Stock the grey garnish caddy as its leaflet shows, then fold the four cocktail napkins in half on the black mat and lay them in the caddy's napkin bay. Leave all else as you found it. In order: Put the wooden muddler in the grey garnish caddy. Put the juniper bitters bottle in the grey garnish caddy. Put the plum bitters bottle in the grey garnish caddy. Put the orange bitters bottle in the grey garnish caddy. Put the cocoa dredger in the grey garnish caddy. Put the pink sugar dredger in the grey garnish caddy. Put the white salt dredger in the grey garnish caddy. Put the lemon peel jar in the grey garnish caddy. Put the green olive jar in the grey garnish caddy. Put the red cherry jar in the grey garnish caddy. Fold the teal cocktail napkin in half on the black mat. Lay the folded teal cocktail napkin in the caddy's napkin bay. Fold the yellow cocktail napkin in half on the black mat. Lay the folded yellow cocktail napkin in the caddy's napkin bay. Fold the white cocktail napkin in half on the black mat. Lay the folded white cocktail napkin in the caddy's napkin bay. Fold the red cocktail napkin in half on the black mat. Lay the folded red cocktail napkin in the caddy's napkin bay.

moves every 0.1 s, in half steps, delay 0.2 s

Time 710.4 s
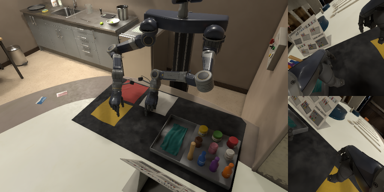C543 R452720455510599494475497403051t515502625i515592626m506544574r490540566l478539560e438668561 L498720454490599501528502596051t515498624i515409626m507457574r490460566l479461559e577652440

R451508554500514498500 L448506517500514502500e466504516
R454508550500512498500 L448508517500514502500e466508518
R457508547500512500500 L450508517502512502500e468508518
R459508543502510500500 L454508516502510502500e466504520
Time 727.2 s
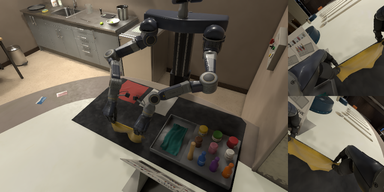C543 R448720429510599493452498412000t516539624i517554625m507545563r490543556l478542551e437666533 L487719406489599505551501586000t517460623i518446624m506455563r490457556l478459551e584653438

R500476498500500502500 L502476498e496486497
R500478498 L502478498e498484498
R500484500 L504484501
R502488502 L504490501
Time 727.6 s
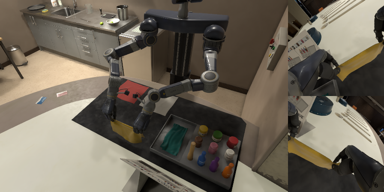C543 R447714428509599493452498412000t516539624i517554625m507545563r490543556l478542551e436664533 L487714406488599504551502586000t517460623i518446624m506455563r490457556l478459551e584650437

hold
hold
hold
hold
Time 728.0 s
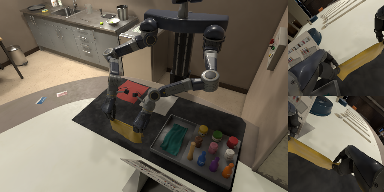C543 R447713428510599493452498412000t516539624i517554625m507545563r490543556l478542551e436663533 L487713405488599504551502586000t517460623i518446624m506455563r490457556l478459551e585649437

hold
hold
hold
hold
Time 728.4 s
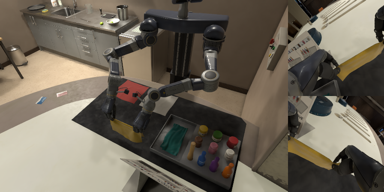C543 R447713428510599493452498412000t516539624i517554625m507545563r490543556l478542551e436663533 L487713405488599504551502586000t517460623i518446624m506455563r490457556l478459551e585649437

R504502503 L504502503
R504506503 L506506503
R505512505 L507512505
R507516507 L509516508
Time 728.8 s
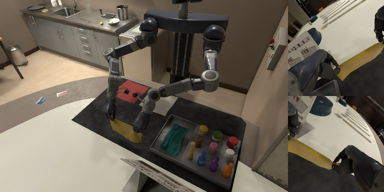C543 R447713428509599493452498412000t516539624i517554625m507545563r490543556l478542551e436663533 L487713406488599504551502586000t517460623i518446624m506455563r490457556l478459551e585649437

R508518510e501506504 L508518510
R508518512 L508518512
R510520514 L510520514
R511520516 L511522516
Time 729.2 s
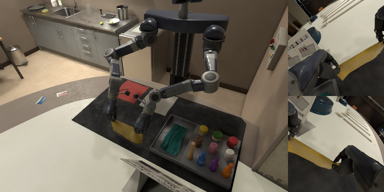C543 R448718430509599493452498412000t516539624i517554625m507545563r490543556l478542551e437665534 L488718407488599504550502586000t517460623i518446624m506455563r490457556l478459551e586652437

R513522519 L515522519
R514524521 L516522523
R516524523 L516524525e506508501
R514522525 L516524523
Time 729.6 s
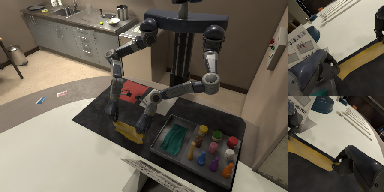C543 R451723434510599493452498412000t516539624i517554625m507545563r490543556l478542551e438669538 L491723411488599504551502586000t517460623i518446624m506455563r490457556l478459551e588655438

R516524525 L516524523
R516524525 L516526525
R516526525 L516526525
R514524523e505512515 L516524523
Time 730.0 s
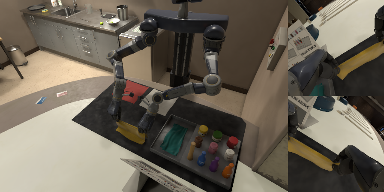C543 R453728438509599493452498412000t516539624i517554625m507545563r490543556l478542551e439672541 L493728415488599504551502586000t517460623i518446624m506455563r490457556l478459551e589657438

R516524523e505510515 L516524523
R514522523 L514524523
R514522521 L514522521
R512522521500500498500 L512520521502500498500
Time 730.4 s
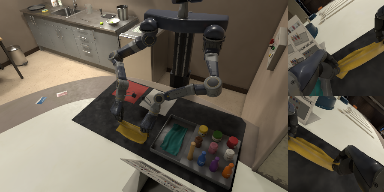C543 R456734443509599492452498412000t516539624i517554625m507545563r490543556l478542551e441675546 L496734420488599504550502586000t517460623i518446624m506455563r490457556l478459551e591660439

R511520518502500498500 L513520519e500506502
R511520516504500499500 L511520516502500498500
R511518516504500499500 L510518514504500499500
R509514516502500498500 L510516514504500499500
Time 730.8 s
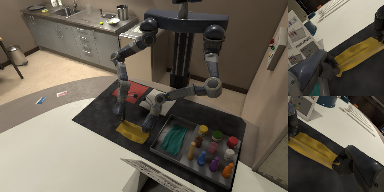C543 R458739447511599494452500412000t516539624i517554625m507545563r490543556l478542551e443679550 L498739425489599506550501586000t517460623i518446624m506455563r490457556l478459551e593663440

R510512514502500498500 L510512514504500499500
R508510514505500497500 L510510514505500497500
R508510514507500497500 L510510512505500497500
R508508512507500497500 L508508512505500497500
